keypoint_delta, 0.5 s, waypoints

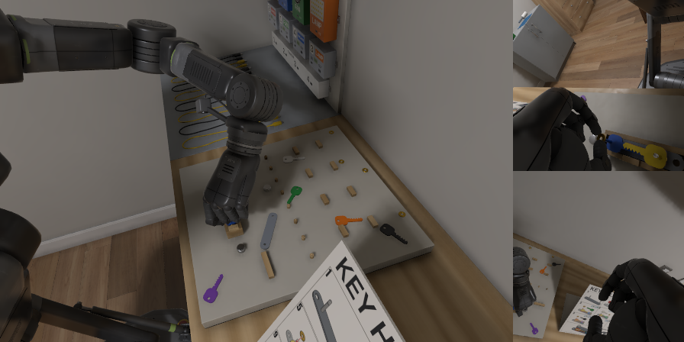R -175 -29 250, 0 100 0, 100 0 1, 11, tips 18 29 106, 17 65 108, 6 44 74, -10 40 66, -21 39 60. L -102 460 350, 0 100 0, 53 0 85, 2, tips 18 -34 106, 19 -57 108, 7 -45 63, -10 -43 56, -22 -42 51. Base. Camera 533, -8 70 71, 99 12 0

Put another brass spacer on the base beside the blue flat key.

R500500499497500501506500501t500499500i500501500m500500500r500500499l501500500 L495508491508497515513500522t501494498i501506497m500500500r500500500l501501501 B500500500
